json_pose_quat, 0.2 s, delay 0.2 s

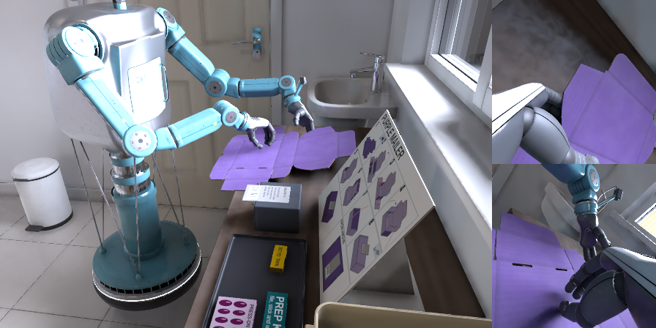R 517 92 24, 17 23 -96, 58 77 28, 14, tips 16 35 123, 21 64 125, 4 64 125. L 642 175 55, 12 -97 -19, -60 -22 77, 61, tips 16 -9 125, 21 -85 126, 4 -84 125. Base. Camera 870 -1091 586, -30 84 -46, 95 32 -4
{"right": {"position": [0.517, 0.092, 0.024], "rotation": [0.043, 0.314, 0.939, 0.136], "gripper": 0.014, "thumb": [0.016, 0.035, 0.123], "index": [0.021, 0.064, 0.125], "middle": [0.004, 0.064, 0.125]}, "left": {"position": [0.642, 0.175, 0.055], "rotation": [0.588, 0.742, -0.209, 0.247], "gripper": 0.061, "thumb": [0.016, -0.009, 0.125], "index": [0.021, -0.085, 0.126], "middle": [0.004, -0.084, 0.125]}, "base": [0.000, 0.000, 0.000]}

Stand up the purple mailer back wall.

{"right": {"position": [0.516, 0.089, 0.019], "rotation": [0.042, 0.314, 0.939, 0.133], "gripper": 0.031, "thumb": [0.014, 0.018, 0.126], "middle": [0.004, 0.065, 0.125]}, "left": {"position": [0.610, 0.162, 0.061], "rotation": [0.571, 0.720, -0.308, 0.248], "gripper": 0.057, "thumb": [0.016, -0.014, 0.125], "index": [0.020, -0.082, 0.126], "middle": [0.004, -0.082, 0.125]}}
